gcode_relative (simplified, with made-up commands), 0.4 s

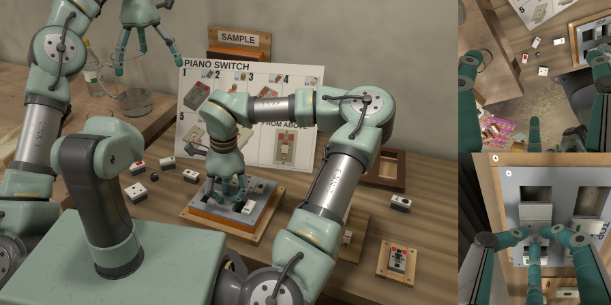R 385 -59 73, 1 1 -100, 75 -67 0, 19, tips 0 -17 146, 15 9 146, -15 9 146. L 547 169 342, 0 0 -100, 0 -100 0, 142, tips 0 82 147, 71 -41 147, -71 -41 147. Base. Camera -273 -247 707, 78 21 -59, 23 -97 -4

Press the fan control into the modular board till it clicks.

T1 G91 G1 X0.3 Y-0.6 Z-10.3 A0.0 B0.0 C0.0 S2.5
T1 M100 (thumb) 0.0 9.1 -4.7
T1 M100 (index) -12.5 -7.0 -6.5
T1 M100 (middle) 12.2 -7.3 -6.4
T2 G91 G1 X-0.8 Y0.1 Z-0.4
